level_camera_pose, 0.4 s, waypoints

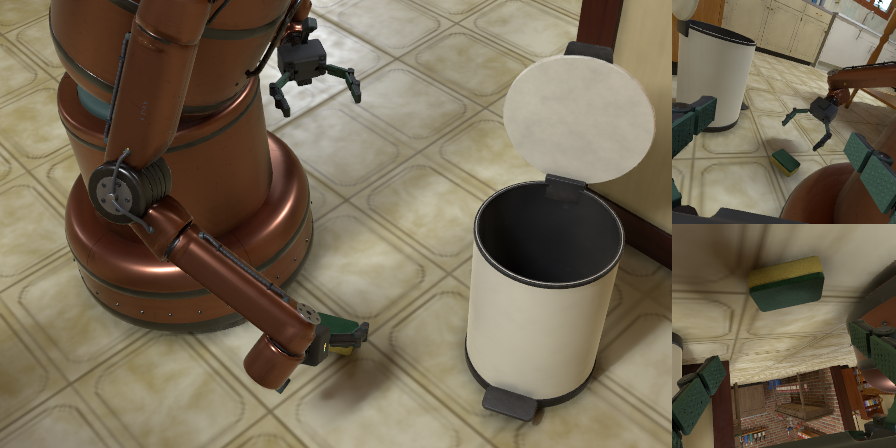R -94 1292 1036, 30 59 75, -94 5 33, 135. L -92 1066 1407, 31 10 -95, -95 -6 -31, 138. Camera 1403, -4 71 71, 100 6 0
R476823509530559575406505533135 L477767602531510405405494469138

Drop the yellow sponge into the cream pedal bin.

R473827509529559575407500536135 L477766602531509405405494469138
